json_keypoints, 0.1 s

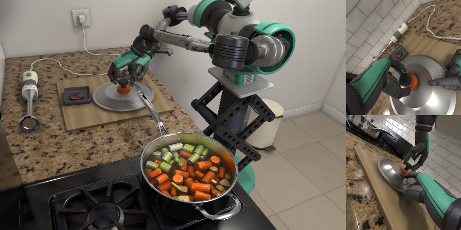R 454 -117 926, 35 30 -89, 68 57 46, 0, tips 33 78 95, 29 110 121, 5 40 64, -10 37 59, -22 37 54. L 540 -28 997, -1 0 -100, -95 32 1, 47, tips 15 -16 124, 24 -78 125, 6 -78 126, -10 -40 66, -21 -39 59. Base. Camera 800 932 1521, -38 -73 -57, -91 42 7
{"right": {"points": [412.6, -153.6, 1032.8, 447.6, -123.1, 921.7, 461.2, -111.6, 930.9], "thumb": [33.0, 78.2, 94.6], "index": [28.7, 110.4, 121.1], "middle": [5.4, 40.4, 63.9], "ring": [-9.9, 37.2, 58.9], "little": [-22.0, 37.4, 54.1]}, "left": {"points": [540.4, -27.9, 1116.6, 507.8, -17.3, 996.8, 571.4, -38.7, 996.4], "thumb": [14.8, -16.0, 124.3], "index": [23.9, -77.8, 125.2], "middle": [5.8, -78.2, 125.6], "ring": [-9.6, -40.4, 66.2], "little": [-21.2, -39.1, 59.2]}, "base": [0.0, 0.0, 0.000]}

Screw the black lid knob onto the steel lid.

{"right": {"points": [413.0, -153.7, 1031.4, 447.5, -123.8, 920.0, 461.1, -112.3, 929.1], "thumb": [33.4, 78.6, 94.4], "index": [28.7, 105.5, 123.1], "middle": [5.5, 40.2, 64.0], "ring": [-9.9, 37.3, 58.9], "little": [-21.8, 37.3, 54.5]}, "left": {"points": [541.1, -28.3, 1116.8, 507.9, -33.6, 996.8, 574.0, -23.1, 996.8], "thumb": [14.7, -16.2, 124.3], "index": [23.9, -77.9, 125.2], "middle": [5.8, -78.3, 125.6], "ring": [-9.6, -40.6, 65.8], "little": [-21.0, -38.7, 59.3]}, "base": [0.1, 0.0, 0.000]}
